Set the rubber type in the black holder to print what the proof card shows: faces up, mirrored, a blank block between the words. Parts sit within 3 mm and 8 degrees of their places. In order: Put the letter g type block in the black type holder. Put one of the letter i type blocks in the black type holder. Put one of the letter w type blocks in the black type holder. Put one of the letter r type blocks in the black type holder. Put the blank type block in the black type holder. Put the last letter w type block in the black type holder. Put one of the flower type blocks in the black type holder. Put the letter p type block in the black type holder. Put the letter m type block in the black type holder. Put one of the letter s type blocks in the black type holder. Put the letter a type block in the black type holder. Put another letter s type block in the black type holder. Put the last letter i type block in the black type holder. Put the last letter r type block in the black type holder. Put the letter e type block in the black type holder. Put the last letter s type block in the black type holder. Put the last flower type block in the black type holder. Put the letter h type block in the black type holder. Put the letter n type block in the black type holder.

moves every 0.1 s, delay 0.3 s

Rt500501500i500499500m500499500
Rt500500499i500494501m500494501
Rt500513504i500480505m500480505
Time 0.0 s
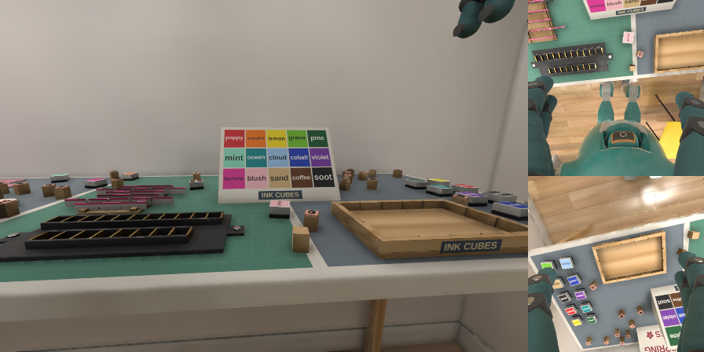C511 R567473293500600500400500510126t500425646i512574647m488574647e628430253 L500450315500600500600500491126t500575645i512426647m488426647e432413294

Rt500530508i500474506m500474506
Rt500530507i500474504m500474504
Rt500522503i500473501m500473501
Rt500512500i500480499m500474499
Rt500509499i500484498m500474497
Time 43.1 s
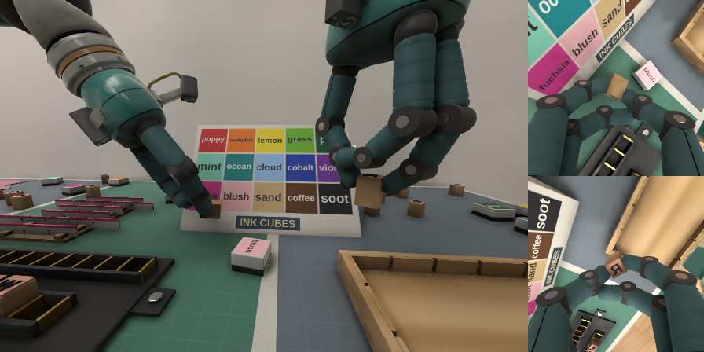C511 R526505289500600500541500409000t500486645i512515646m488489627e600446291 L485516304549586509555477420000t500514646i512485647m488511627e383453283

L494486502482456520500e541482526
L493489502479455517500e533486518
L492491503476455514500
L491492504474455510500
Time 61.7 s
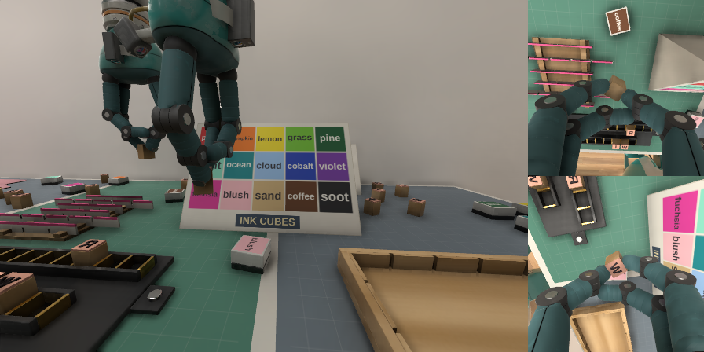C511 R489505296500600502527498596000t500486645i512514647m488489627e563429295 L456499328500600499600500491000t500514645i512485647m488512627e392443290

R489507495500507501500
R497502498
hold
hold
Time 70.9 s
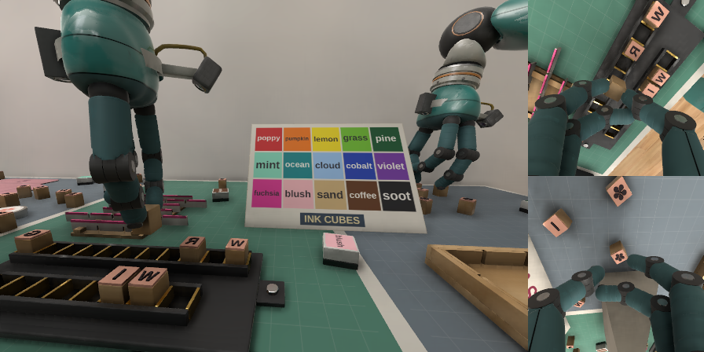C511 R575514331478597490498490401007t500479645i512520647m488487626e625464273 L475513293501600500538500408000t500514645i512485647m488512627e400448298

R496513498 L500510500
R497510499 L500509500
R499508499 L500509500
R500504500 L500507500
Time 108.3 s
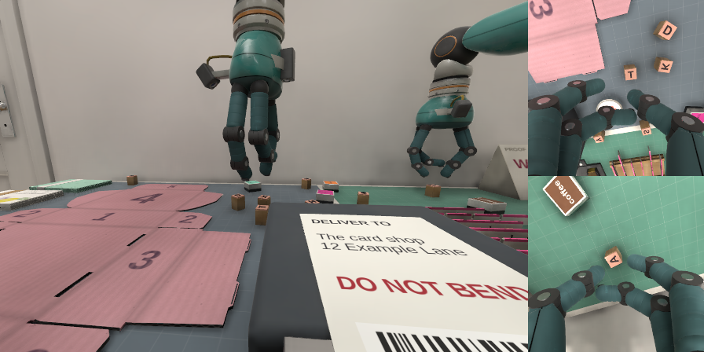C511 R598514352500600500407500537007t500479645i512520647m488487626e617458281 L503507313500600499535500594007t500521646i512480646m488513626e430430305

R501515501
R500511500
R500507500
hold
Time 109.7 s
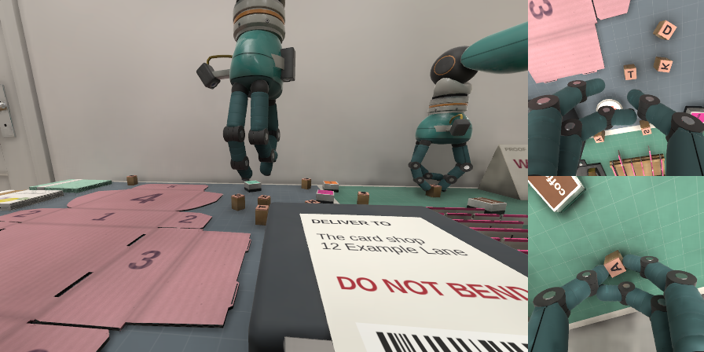C511 R599522353500600500407500537001t500484646i512515647m488488626e618462281 L503507313500600500535500594007t500521646i512480646m488513626e430430305

Rt500509497i500493497
Rt500510497i500492497
Rt500511496
hold
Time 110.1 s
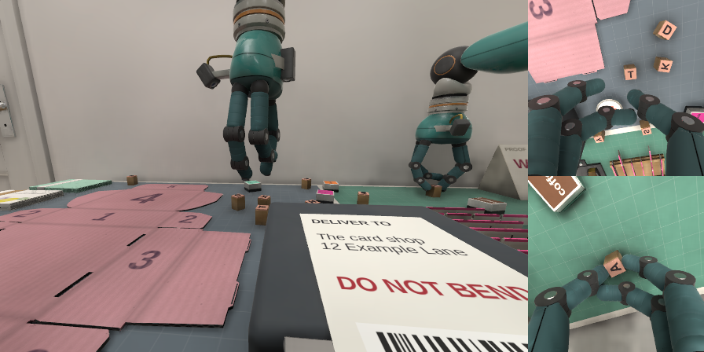C511 R599522353500600500407500537000t500484646i512514647m488488627e618462281 L503507313500600500535500594007t500521646i512480646m488513626e430430305

hold
R500484500 L490499508500492500500
R500470498500499500500 L478497516499483499500
R501467489500494500500 L467495524499475498500e469498490
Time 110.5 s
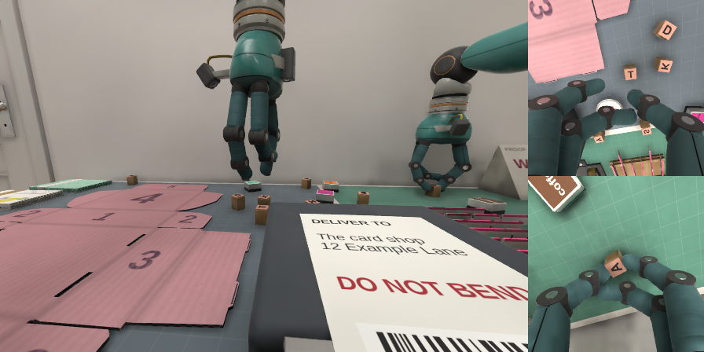C511 R599522353500600500407500537000t500486646i512514647m488488627e618462281 L503507313500600500535500594007t500521646i512480646m488513626e430430305

R503472478500489499500 L459495530498469497500e464500487
R506472467500483499500 L454495534498464497500e462502485
R508471458499479500500 L452497536499462497500
R508470453500477500500e524481462 L451497536500462496500
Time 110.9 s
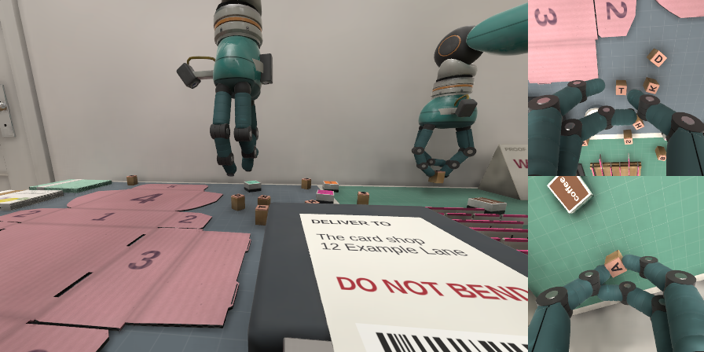C511 R599512351500600500406500534000t500486646i512514647m488489627e619458280 L494506319502600499514501599007t500521646i512480646m488513626e423430302

R508472452500476500500 L451499536500463496500
R508471451499476500500 L450501536500462497500
R508473451499476500500 L451503536501462497500
R508487451500475500500 L452503536502462497500
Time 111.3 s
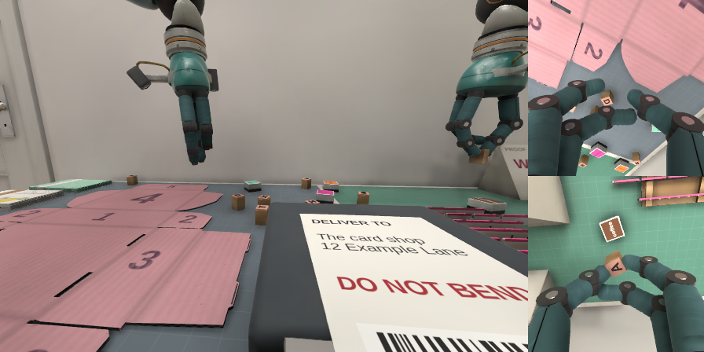C511 R602500335500600501400500506000t500486646i512514647m488489627e629451266 L474505334508600500460504592007t500521646i512480646m488513626e407432296

R509504449500474500500 L451505536502462497500
R509518449499474500500 L452506535503462497500e491504494
R509526452499475500500 L453507535503463498500
R508526452499476500500 L453508536503463499500
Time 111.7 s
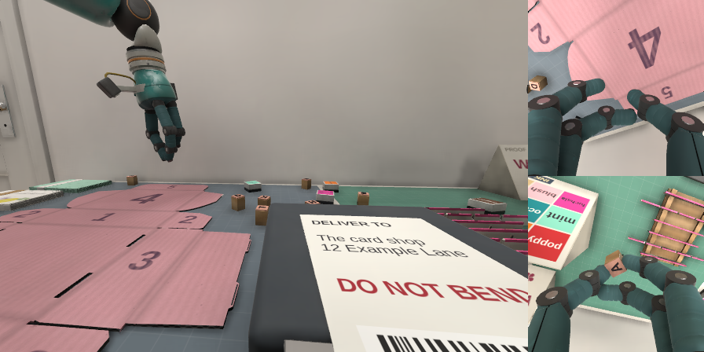C511 R605491313501600501405501470000t500486646i512514647m488489627e636446247 L453506350512599506417506555007t500521646i512480646m488513626e397435291

R508523451499476500500 L454511535503463499500
R507524456500478500500e495494452 L457511532504466499500
R506526464500482500500e495498461 L463510527504470500500
R505522474500487500500 L473509521503478500500
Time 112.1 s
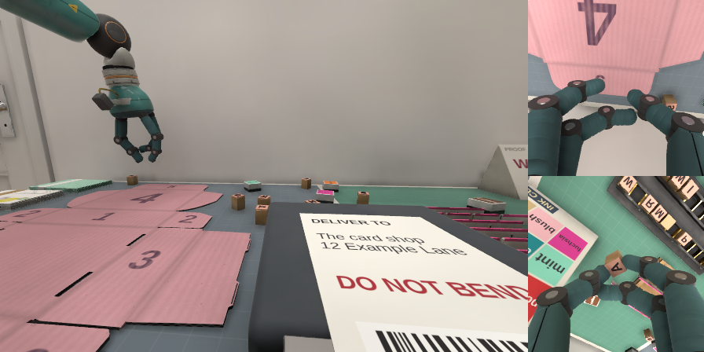C511 R608500291501600501423501436000t500486646i512514647m488489627e639443224 L432508366509598516400508502007t500521646i512480646m488513626e395438290

R504516482499491500500 L481509515502485500500
R502508491499495500500 L490506508501492500500
hold
hold
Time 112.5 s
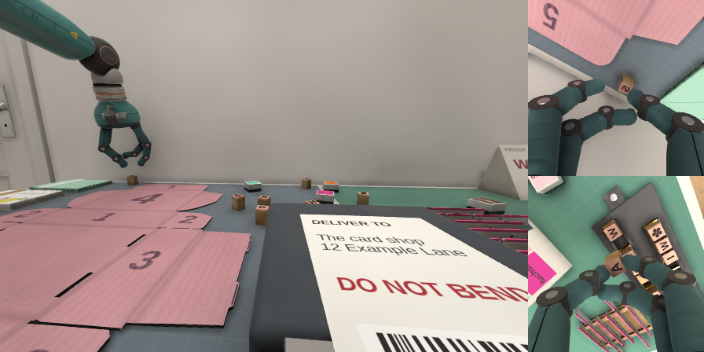C511 R610510275500600501443501418000t500486646i512514647m488489627e637442207 L416513378501597523409510460007t500521646i512480646m488513626e397441293

hold
hold
R500503501 L498502499500501501500
R500507501 L496505498
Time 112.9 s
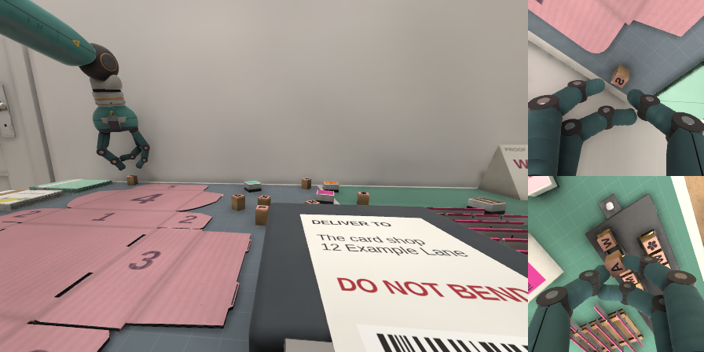C511 R611512273500600501447500415000t500486646i512514647m488489627e637441205 L413514380499597524412511453007t500521646i512480646m488513626e397442294

R500511501 L497509499
R500512500 L499512502
R500511500 L500513504
R500510500500500501500 L500512503
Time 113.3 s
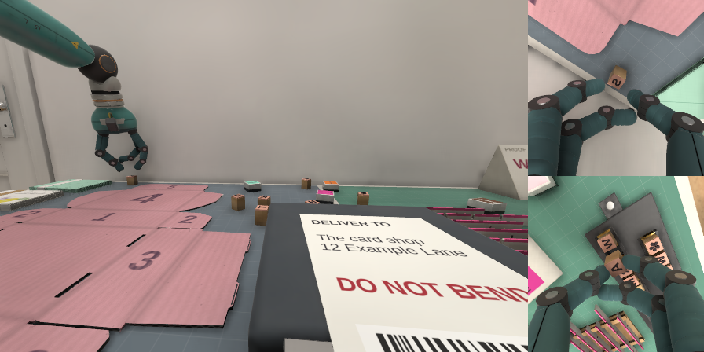C511 R611514273500600500447500415000t500486646i512514647m488489627e637441205 L412515379499597524412510454007t500521646i512480646m488513626e397443294

R500510500 L500510502
R500509500500500500500 L500506502
R500505500
L500501500
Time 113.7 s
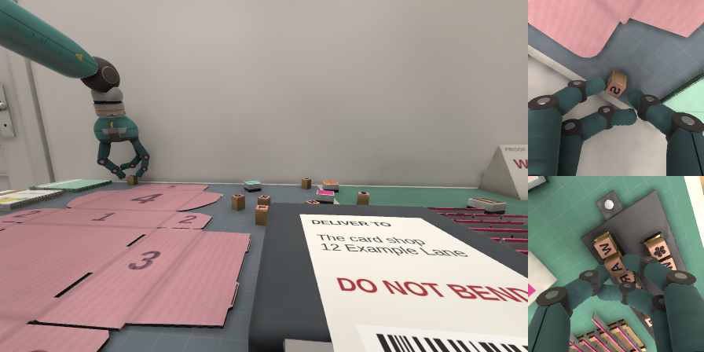C511 R611518273499600500446500416000t500486646i512514647m488489627e637441206 L412521380499597524412510454007t500521646i512480646m488513626e398445295

hold
hold
Lt500493500i500507500
hold
hold
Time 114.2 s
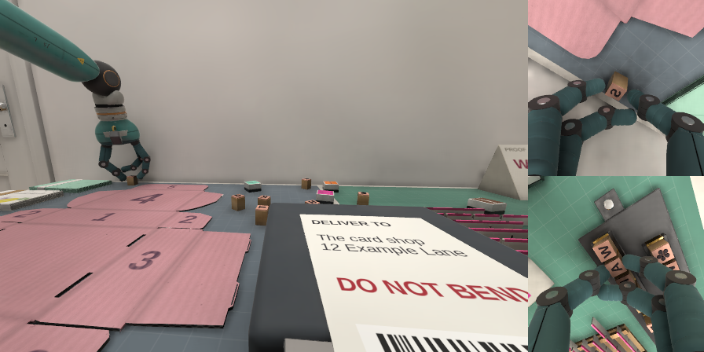C511 R611521273499600500446500416000t500486646i512514647m488489627e637441207 L412522381499597524412510454007t500521646i512480646m488513626e398446296

hold
Li500504500
Lt500495498i500505500
Lt500493498i500506500
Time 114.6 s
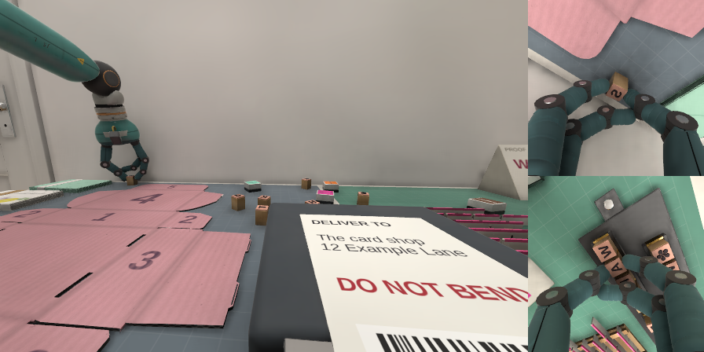C511 R611521273499600500446500416000t500486646i512514647m488489627e637441207 L412522381499597524412510454001t500517646i512485647m488512627e398446296

Lt500491497i500507499
Lt500489496i500507497
Lt500488495i500508495
Lt500488495
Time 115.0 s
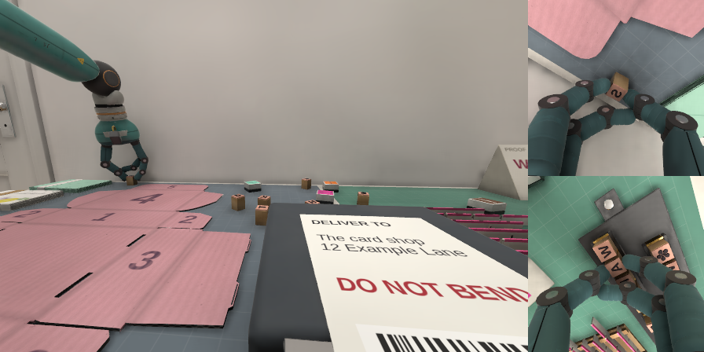C511 R611521273499600500446500416000t500486646i512514647m488489627e637441207 L412522381499597524412510454000t500516646i512486648m488512627e398446296

hold
Rt500491500i500506500
Rt500484499i500511500
Rt500483498i500514499
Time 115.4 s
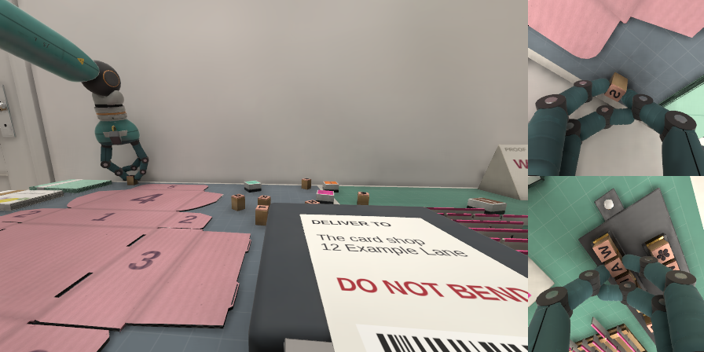C511 R611521273499600500446500416000t500486646i512514647m488489627e637441207 L412522381499597524412510454000t500514645i512486647m488512627e398446296

Rt500493499i500506500
Rt500504500i500498500
Rt500508501i500495500
Rt500507501i500495500
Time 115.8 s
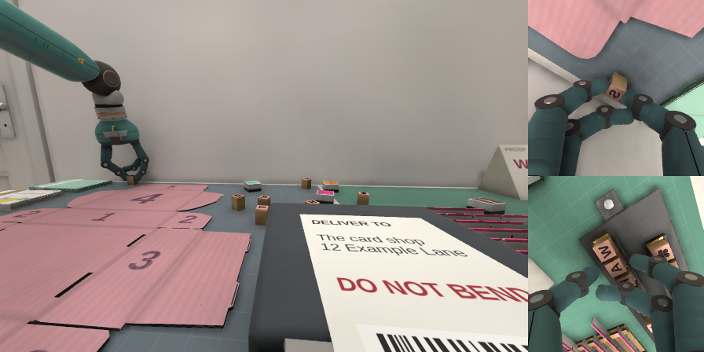C511 R611521273499600500446500416018t500471645i512525646m488487626e637441207 L412522381499597524412510454000t500514645i512485647m488511627e398446296

hold
hold
hold
hold
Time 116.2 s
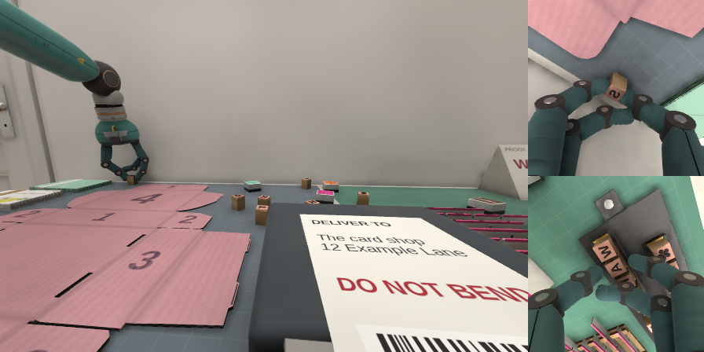C511 R611521273499600500446500416009t500478646i512521646m488487626e637441207 L412522381499597524412510454000t500514645i512485647m488511627e398446296

R500485500 L500485500
R500470500 L500470499
R500467500 L500465496
R500471499 L499469493e497484491
R500471500 L499469490
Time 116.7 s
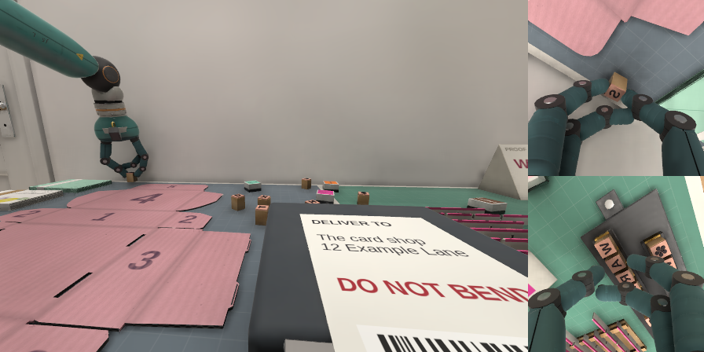C511 R611516273499600500446500416007t500479646i512520647m488487626e637441206 L412518381499597524412510454000t500514645i512485647m488511627e398445295

R500470500 L499468488
R499475500e501504501 L499473489
R500483500 L499481493
R500492500 L500490497
